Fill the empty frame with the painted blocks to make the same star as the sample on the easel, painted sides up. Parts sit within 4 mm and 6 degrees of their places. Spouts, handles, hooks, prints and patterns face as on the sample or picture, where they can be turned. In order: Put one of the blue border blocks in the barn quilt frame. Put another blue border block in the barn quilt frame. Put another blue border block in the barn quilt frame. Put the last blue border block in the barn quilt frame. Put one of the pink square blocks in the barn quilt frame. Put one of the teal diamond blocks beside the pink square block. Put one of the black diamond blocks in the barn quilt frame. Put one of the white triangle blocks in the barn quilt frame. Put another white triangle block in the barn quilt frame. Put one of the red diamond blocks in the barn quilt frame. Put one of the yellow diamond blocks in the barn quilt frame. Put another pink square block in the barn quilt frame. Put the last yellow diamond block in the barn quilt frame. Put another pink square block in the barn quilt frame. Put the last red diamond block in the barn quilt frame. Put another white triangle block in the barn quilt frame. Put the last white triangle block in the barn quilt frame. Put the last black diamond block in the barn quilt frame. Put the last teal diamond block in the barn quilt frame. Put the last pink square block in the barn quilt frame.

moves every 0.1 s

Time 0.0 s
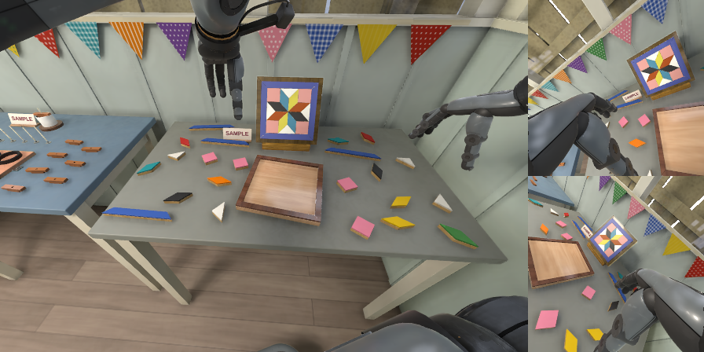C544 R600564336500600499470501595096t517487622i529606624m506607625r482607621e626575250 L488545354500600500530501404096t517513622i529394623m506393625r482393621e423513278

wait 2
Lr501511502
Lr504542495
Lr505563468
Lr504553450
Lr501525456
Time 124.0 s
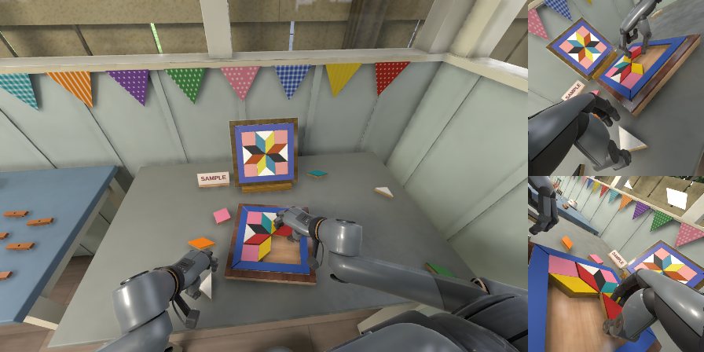C544 R521645333480596521435471571032t518522624i526571625m506571624r487541560e620587258 L465643297501600501469501405053t517488623i527418625m506418624r487460566e388593213

L500509500t500497500i500503500m500503500
L500517500i500501500m500501500
L500516499t500495500i500502500m500502500r500500498
Rt499504499 L500510499t500499500r500500501
Lt500496500i500503500m500503500r500500499
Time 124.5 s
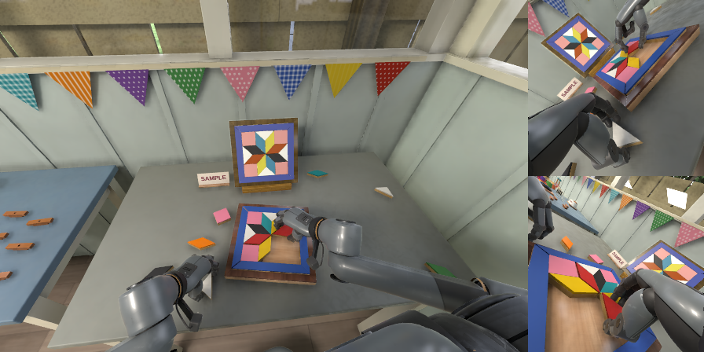C544 R521645333480596521435471571032t518522624i526571625m506571624r487541560e620587258 L465649297501600501469501405048t517484623i527420625m506420624r487460566e390595212

Lt500501500i500502500m500502500r500500501
Lt500497500
Lt500501500
Rt500503500m500499500 Lt500498500i500503500m500503500
R500499501t500501500i500499500 Lt500496500i500505500m500505500
Rt500499500i500501500m500501500 Lm500505500
R499499502t500499500i500502500 L501500501t500496500i500505500m500505500
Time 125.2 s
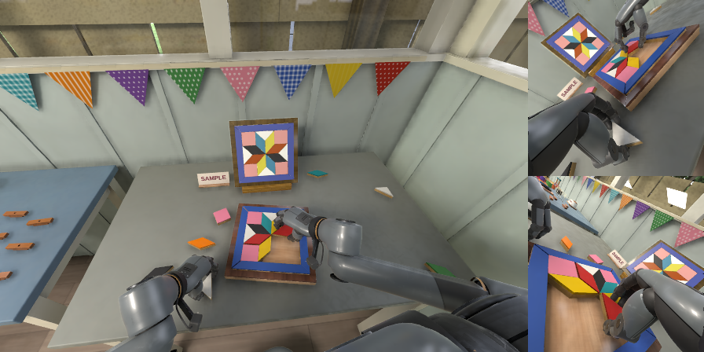C544 R521644333480596521435471571034t517521624i526571625m506571625r487541560e620586259 L464649297501600501469501405039t517481624i526426625m506426625r487460567e390595212

R499498503t500498500i500502500m500503500 Lt500501500i500505500m500505500
R499497502t500498500i500503500m500503500 L500500500t500501500i500502500m500502500
R500494500t500495500i501505500m500505500r500499503 L500499500t500496499r500500499
R501481500t500496500m500504500r500499504 L501492500t500494499i500501499m500500499r500500497
R504469503500502500500r500499505 L503482501501500499500t500493499i500502499m500502499
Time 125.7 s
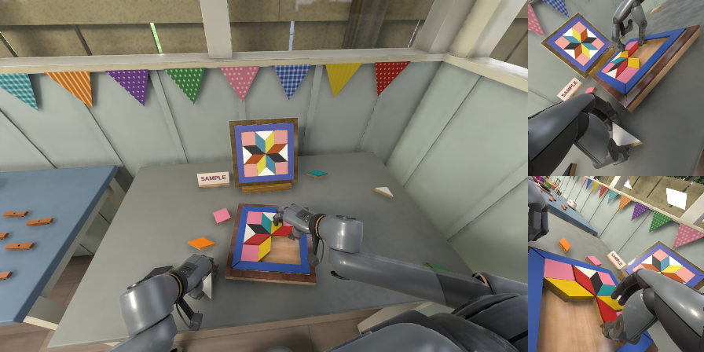C544 R521640334480596521436471571043t517517624i526577625m506576624r487540563e621584260 L465648297501600501469501405037t517481623i526427625m506428625r487460565e390595212

R514467514499507499500 L511472506501501499500r500500497
R526472525498512498500r500500502 L523468512502502499500m500502500r500500497
R534485533497516498500 L534475518503504500500
R539497537497518498500r500500501e502490506 L541486521504505500500r500499498e521520540
R541502537497519498500 L545493522504505499500e525520540
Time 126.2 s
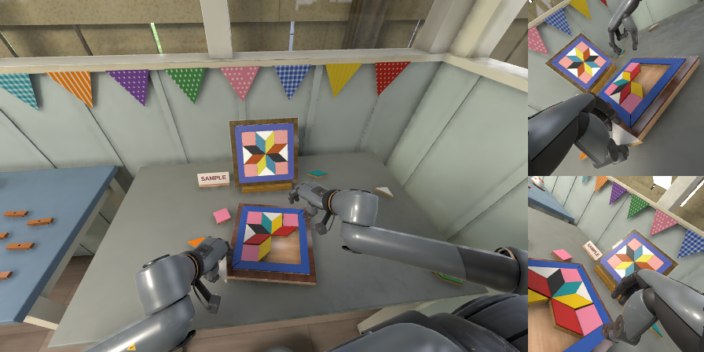C544 R536629347488597521453476585045t517516624i526578625m506577625r487540566e624573264 L478635304502600506464506407035t516480623i526427624m506428625r487460561e395601226

R541502535497519498500 L545498522505505498500e528518536
R542502532497519498500 L545500522505505498500e530516533
R544502530497518498500 L545500522505505498500e531512532
R545503529496518499500 L545500523504505498500
R545502528496519499500 L545500523504505498500
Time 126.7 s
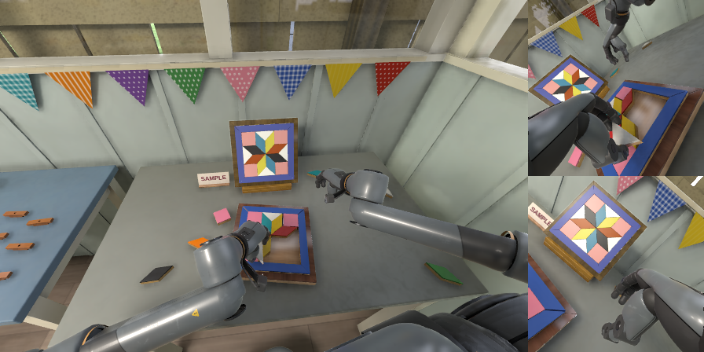C544 R559631364497599517484483597045t517516624i526578625m506577625r487540567e624571266 L503635316506599513456514411035t516480623i526427624m506428625r487459561e411609245

R546502525497519499500 L545500523505505498500
R546502522497518499500 L543500522505505497500
R548502520496518500500e499497506 L539501519504504497500
R549502519496518500500e499497506 L532502516503504498500
R550502518497519500500e498499507 L522503512503503499500
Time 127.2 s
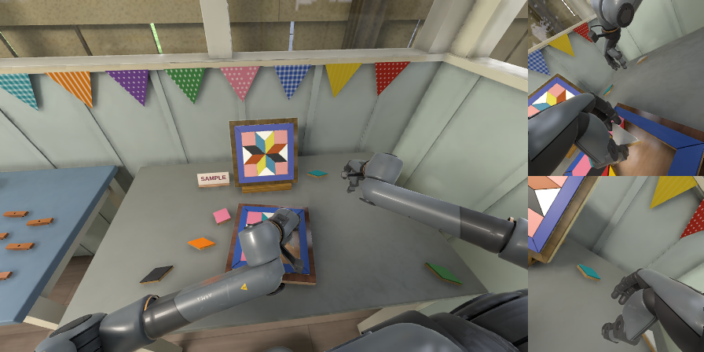C544 R585633376502600509518490598045t517516624i526578625m506577625r487540567e623571269 L525635327510598519449522417035t516480623i526427624m506428625r487459561e428610257

R550503515497519500500 L513503508
R552502513497519500500 L506503503
R553502511497518501500
R554503509497518501500
R552506508497518501500 L499500500500500499500
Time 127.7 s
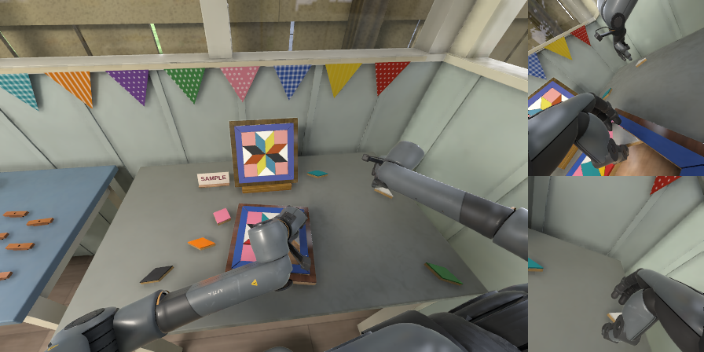C544 R614634383502600502551497586045t517516624i526578625m506577625r487540567e622572273 L529636329511597521448523418035t516480623i526427624m506428625r487459561e431610259

R543516506497515501500e493509512
R531525505498511501500e492512511
R517525502499506500500 L500500500
R507519501
R501510500
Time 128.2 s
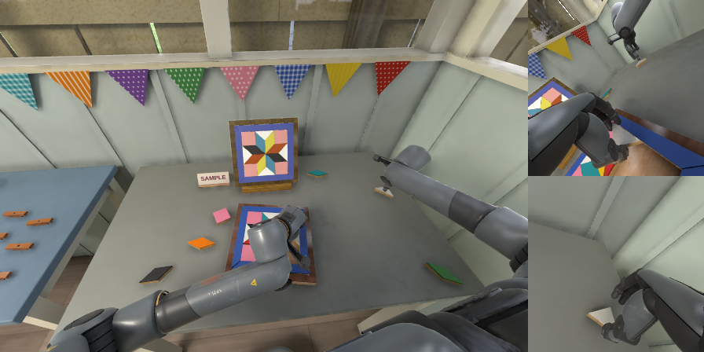C544 R628645385500600498565501576045t517516624i526578625m506577625r487540567e618577277 L529636329511597521449523417035t516480623i526427624m506428625r487459561e431610258

hold
hold
hold
L499504500500502499500
L498508499499503499500
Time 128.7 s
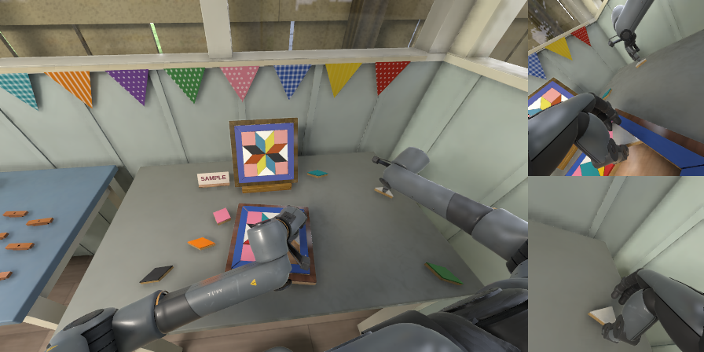C544 R628645385501600499565501576045t517516624i526578625m506577625r487540567e618578277 L529637329512597521448524418035t516480623i526427624m506428625r487459561e430610258

L498512499499502499500
L500514500e499500498
L502510502
L503505503
hold
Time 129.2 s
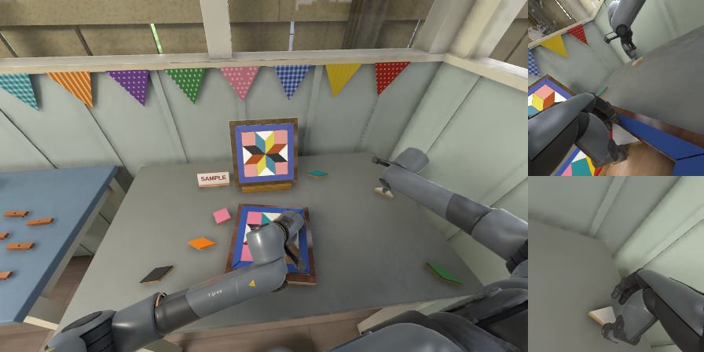C544 R628646385501600499565501576045t517516624i526578625m506577625r487540567e618578277 L529642330513597519447524419035t516480623i526427624m506428625r487459561e430611258

hold
hold
R500508500t500503500i500497500m500497500 L500500501
R500517500t500509500i499491500m500492500 Lt501499500i500500501m500499500r500500501
R500516500t500512500i499487500m500488500 L501501502t500504500i500495500m500494500r500501504
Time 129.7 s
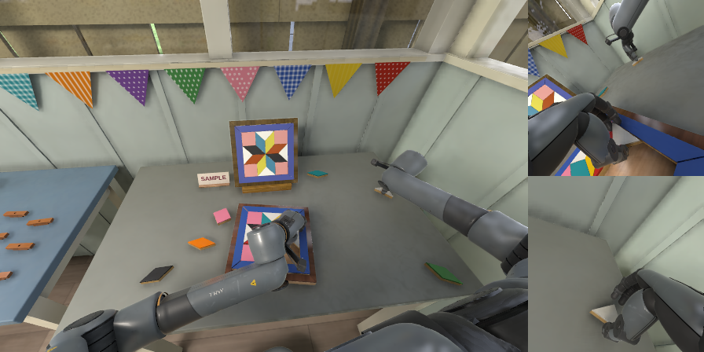C544 R628648385501600499565501576043t517517624i526576625m506576625r487540567e617580278 L529642330513597519447524419035t516480623i526427624m506428625r487459561e431611258

R500510500500501500500t500511500i499488500m500488500 L501501503t500508500i501492500m500491500r500501505
Rt500504500m500495500 L501499501i501492500m500491500r500501505
Rt500501499i500498499m500500499 L499495499
Rt500504499i500498499m500500499r500500498 L494484498500497500500i500498500m500498500
Rr500500497 L486475497499493500500
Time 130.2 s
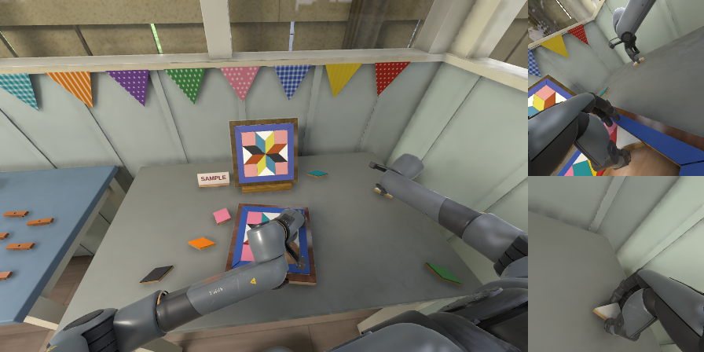C544 R628652385501600499565501576026t517524624i525566625m506567625r487540567e616582278 L529641331513597520447524419053t516487623i527418625m506418625r487460567e431610258

L473477493498488501500
Rr500500497 L463486490498484501500
L459494488497482501500e484506481
R500498499t501503499r500501498 L458499488497482502500
R499490499 L457501489497481502500
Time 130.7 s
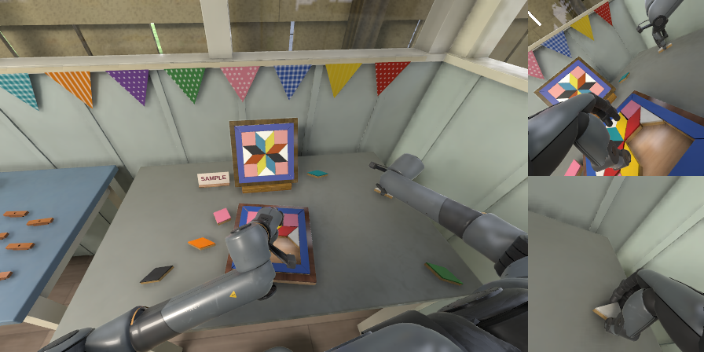C544 R628651385500600498565501576025t517525624i525566625m506567624r487540562e616581278 L510633326507598518473519406053t516488623i527418625m506418625r487460567e423613250

R497479498500499500500 L458502489497481501500
R488468493500498501500 L458502488497481501500
R477463486499496501500 L457502487497481501500e488503478
R467472480498494501500 L457501488497482500500e487501479
R459484475497493502500e511480485 L456502488497482500500e489501478
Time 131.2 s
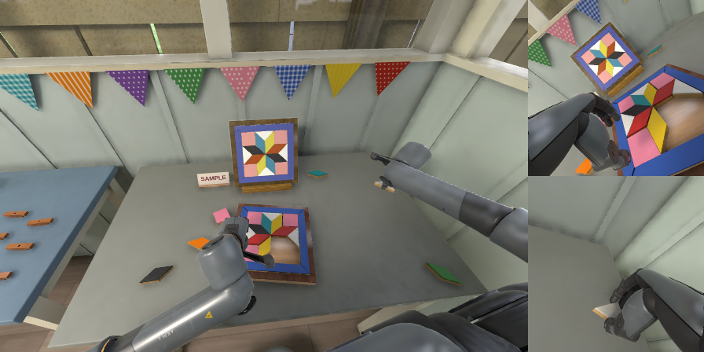C544 R619637379500600498561502579025t517525623i525566625m506567624r487541562e622572273 L487633319501599514506514401053t516488623i527418625m506418625r487460567e417615238

R455494472497493502500t500504499 L457502489497481501500e491502478
R454498472497493502500r500500499 L458501489497481500500e492501480
R454500472497492502500 L458501489497481500500
R454500472497492502500 L457502489497482500500
R454500472497493502500 L457502489497482500500
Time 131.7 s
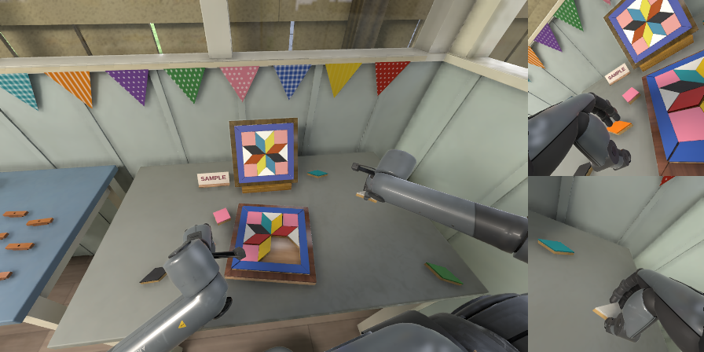C544 R597635365497600493550507586025t517525623i525566625m506567624r487541561e625568266 L466634314498600509537509407053t516488623i527418625m506418625r487460567e412615225

R455501472496493502500e501499497 L458501488498482499500
R455501472496492502500e500498501 L458501489498481499500
R455500472497492502500e499501502 L457501489498481499500
R454500472497493502500e498505504 L457502489498482499500
R454500473496493502500 L458505489498482499500
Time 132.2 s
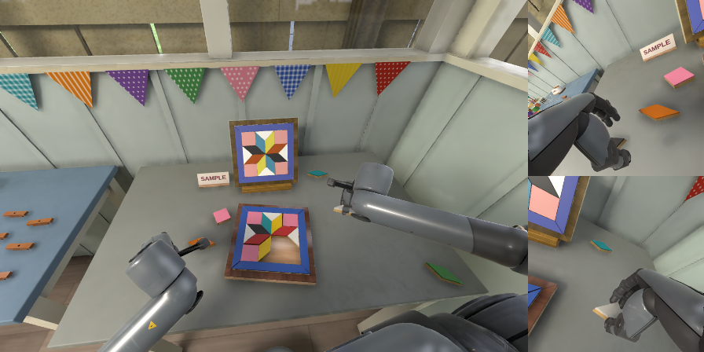C544 R570635348496599487537514592025t517525623i525566625m506567624r487541561e625568266 L440635307499600504569504427053t516488623i527418625m506418625r487460567e409615214

R455500472496492501500 L462511490498484499500e497497484
R455500472497492501500 L468517491498486499500e497496485
R454501472497493502500 L480518494499491499500
R454501473496493502500 L491516497500496500500
R454500472496492501500 L497509499
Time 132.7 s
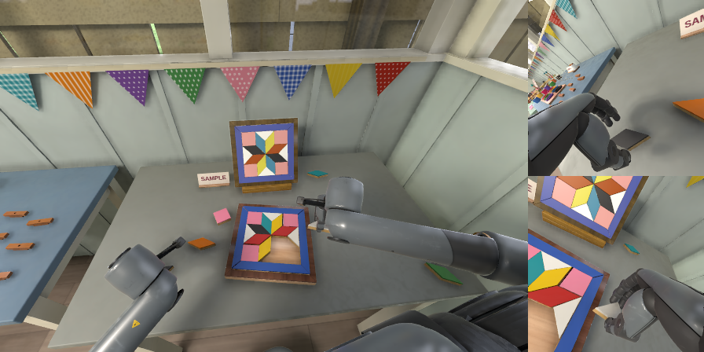C544 R546636333496598480524520595025t517525623i525566625m506567624r487541561e621577272 L426643303501600502582500443053t516488623i527418625m506418625r487460567e409614207

R455500472497492501500e480533514 L500503501
R455501472497493501500e470550506
R455501472496493501500e464553503
R459502475496493501500e467537507
R465504479497494500500
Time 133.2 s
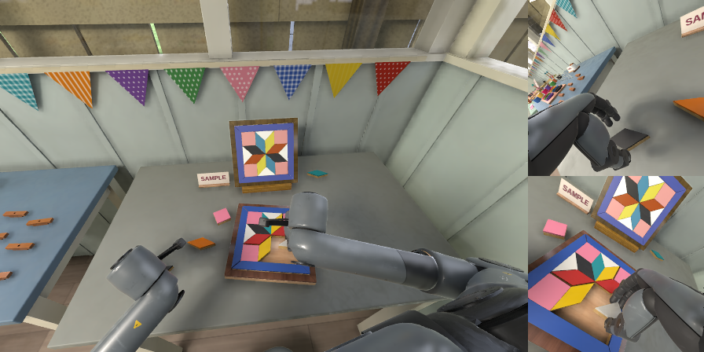C544 R522636318498597474510526596025t517525623i525566625m506567624r487541561e605599277 L426644303501600502582501443053t516488623i527418625m506418625r487460567e409614207

R476507485498496500500
R486508491
R494505496499499501500
Rt501503500
hold
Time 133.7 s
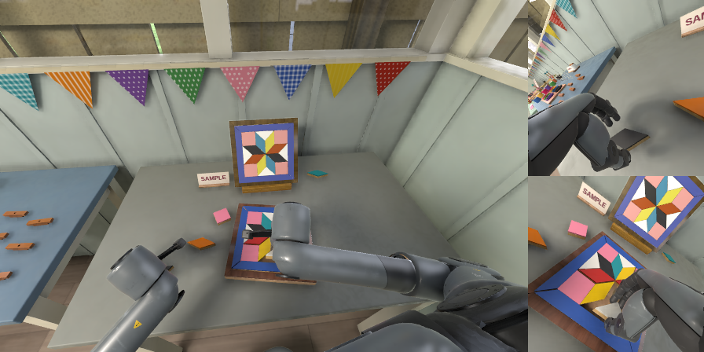C544 R514638314498596472506528596025t517525623i525566625m506567624r487541561e600603279 L426644303501600502582501443053t516488623i527418625m506418625r487460567e409614207

hold
hold
R500504501500501500500
R500508501500501499500
R500512500500501499500
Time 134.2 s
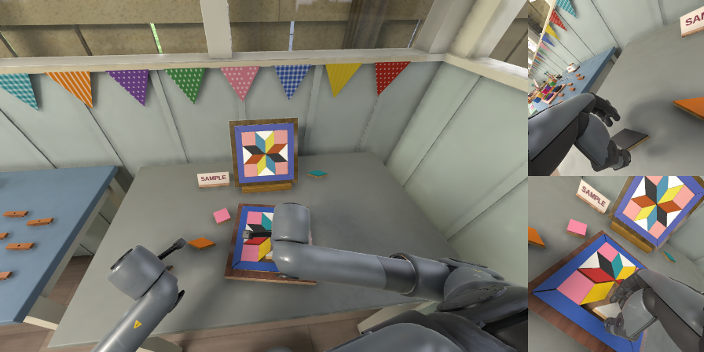C544 R514640314499596472507528596025t517525624i525566625m506567624r487541561e600603279 L426644303501600502582501443053t516488623i527418625m506418625r487460567e409614207

R500513500
R500510499
R500506498
hold
hold
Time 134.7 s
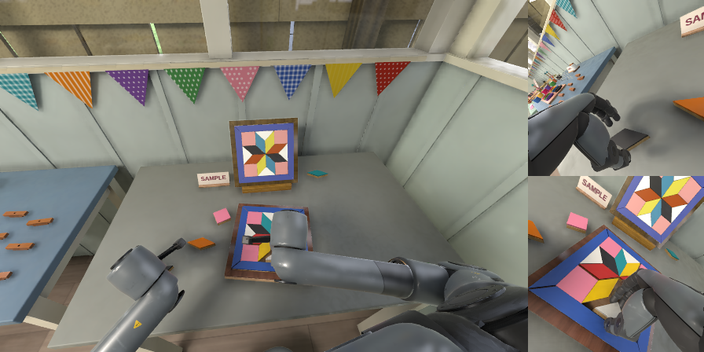C544 R514644313499596472507528596025t517525624i525566625m506567624r487541561e600604278 L426644303501600502582501443053t516488623i527418625m506418625r487460567e409614207

hold
Rt500502500i500499500 L499509499t500494500i499505500m500506500
R500499500t499500500i500499500m500499500 L499516499500499500500t500488500i499511500m500511500
Rt500499500i500501500m500501500 L499515499t500488500i499512500m500512500
Rt500498500i500502500m500502500 L500510500t501500500i500502500m500501500
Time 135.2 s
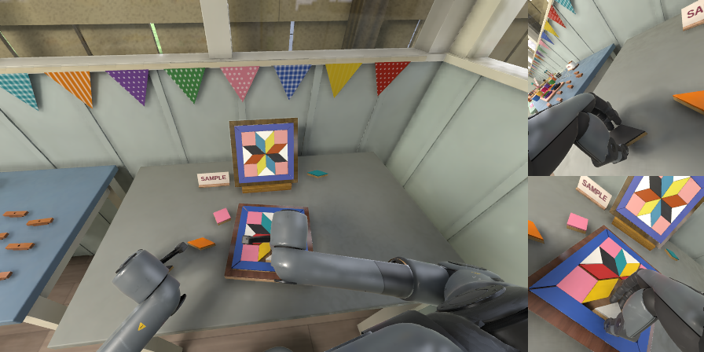C544 R514644313499596472507528596027t517524624i525567625m506568625r487541561e600604278 L426649303501600502583501444033t516478623i526429625m506428625r487460567e410614206

R502500502t501498500i500503500m500503500 Lt501497499i500501499m500502499r500500498
R504500502t500497500i500503500m500504500 Lr500500497
R508500500t500492500i501510500m500508500r500500502 Lt500495500i500502500r500500497
R512499497t500490500i501512500m500511500r500499504 Lt500497500m500502500r500500497
R514499493t500492500r500499505 Li500502500r500500497
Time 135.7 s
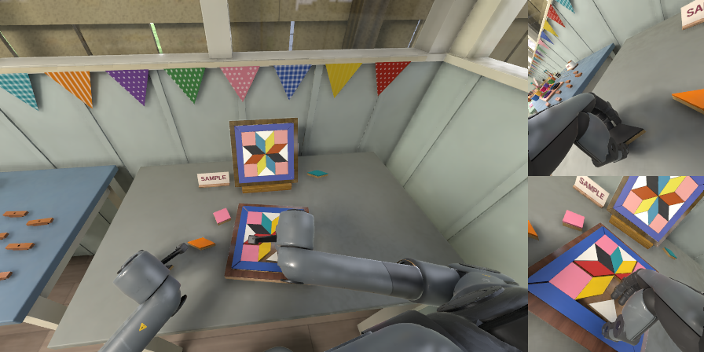C544 R518644313499596472507528596047t517515624i526578625m506578625r487540563e603602276 L426649303501600502583500444033t517477623i526428625m506428624r487460563e410614206

R513499489t500496500 Lm500503500r500499498
R511500485r500500502e502512468 Lt500497500i500502500r500499498
R508500484r500500501e485534444
R497500489e476533459 Lt500496500i500502500
R486499495e478520491
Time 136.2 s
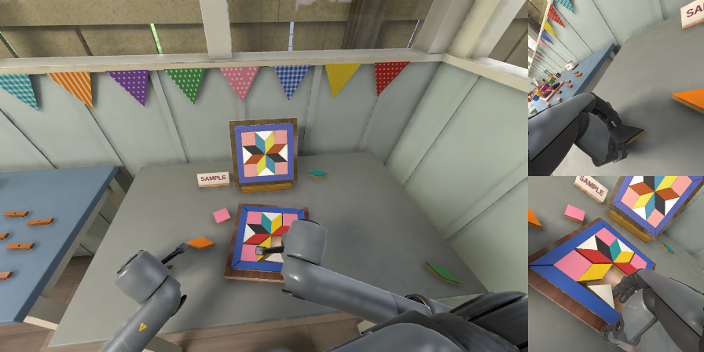C544 R520644307498596472507528596052t517513624i527581625m506581625r487540566e600610259 L426649304501600502583501444033t517478624i526429625m506429625r487459561e410614206

R484500500
R488501502 L500499501
R494499501 L502491501
R498494499 L505482501500501501500
R500482500 L515472503501505501500
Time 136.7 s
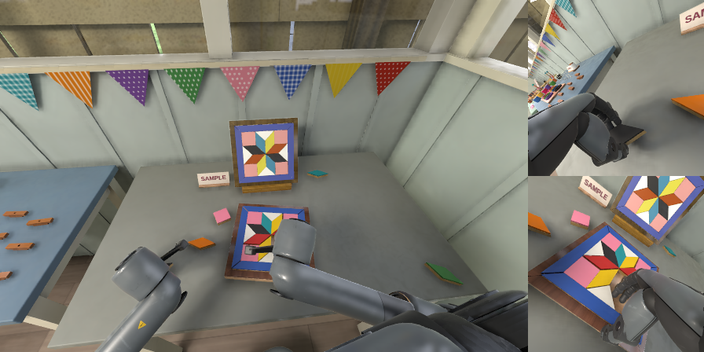C544 R516642307499596472507528596052t517513624i527581625m506581625r487540566e595614262 L427644304500600502582501443032t517478624i526429625m506429625r487459561e410614207

R502470505e476515492 L528468506501509502500e499501519
R509468520501502500500e472517493 L540476509502512503500e502503524
R517474534503505499500e484507506 L547487511503514503500e506505525
R522486544504505499500 L550496512503515502500e509506524
R524497549504506499500 L552499512503515502500e511505523
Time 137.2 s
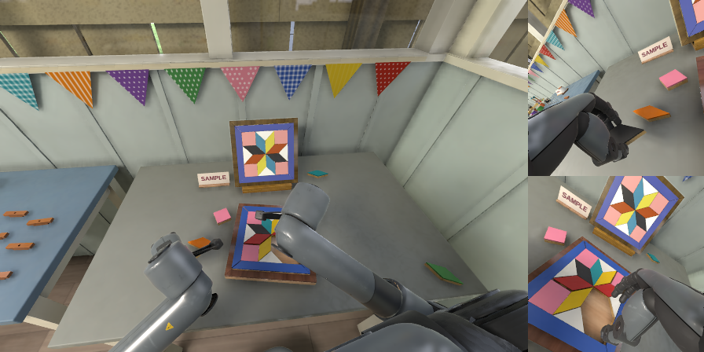C544 R524629323498597476513524596052t517513624i527581625m506581625r487540566e587618263 L450635309496600507566508425032t517478624i526429625m506429625r487459561e412616219

R525502550504506499500 L551500511504515503500e512505523
R524502550505506499500 L551500511504516502500e513504523
R524503550505506499500 L550501510504516501500e514503522
R524503551505506499500 L550500511504515501500e515502523
R524503550505506499500 L550500511504515501500e516501523
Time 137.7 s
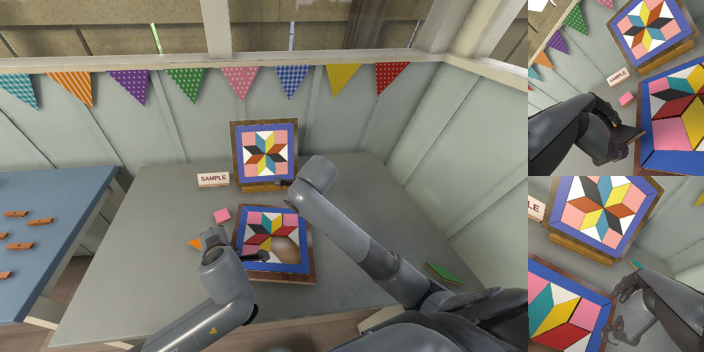C544 R537631350497598483525517595052t517513624i527581625m506581625r487540566e589614272 L478635315494599516541517411032t517478624i526429625m506429625r487459561e420618232

R524503550505506499500 L551500511504516501500e517501522
R524503551505506499500 L550500510504516501500e517500522
R524503550504506499500 L549500510505515500500e517499522
R524502550504506499500 L549500511505515500500e518497521
R524503550505506499500 L549500511504515500500e518496520
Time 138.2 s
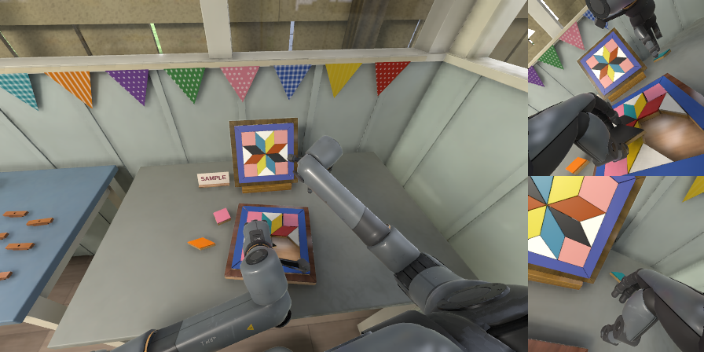C544 R548633375497599489534511593052t517513624i527581625m506581625r487540566e587609284 L503635320497597524517525405032t517478624i526429625m506429625r487459561e430618244

R524503551505506498500 L544501510504514499500t500495499i500503499m500503499e516496518
R524503550505506498500 L537502508504512499500e513497514
R523504550505506498500 L526503506503508499500e509498509
R522507548505506498500 L516503504501505499500
R518516539504505498500 L506503502
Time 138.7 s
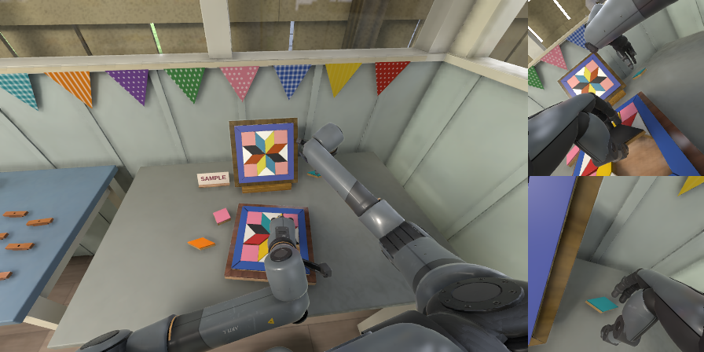C544 R562636404499600497545503589052t517513624i527581625m506581625r487540566e582602298 L521637324503595530498530405032t517478624i526429624m506429625r487459561e437616251

R513525529503503498500 L501501500500501499500
R507525517503502499500
R503519507 L500500500
R501511500
R500504499
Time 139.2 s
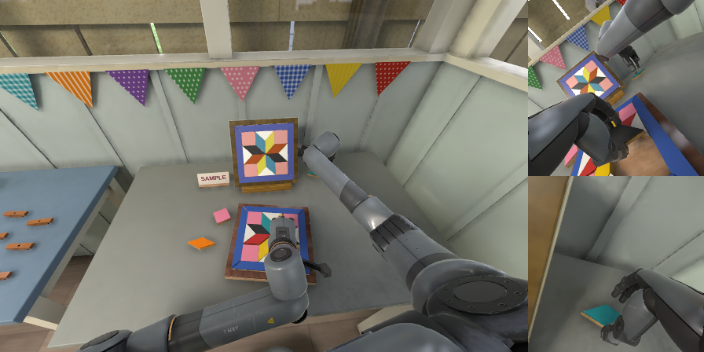C544 R565645410500600499548501588052t517513624i527581625m506581625r487540566e577600301 L521637324503595530498530405032t517478624i526429624m506429625r487459561e437616251

hold
hold
L499503499501501501500
L499507498502502502500
L499511499
L499514500
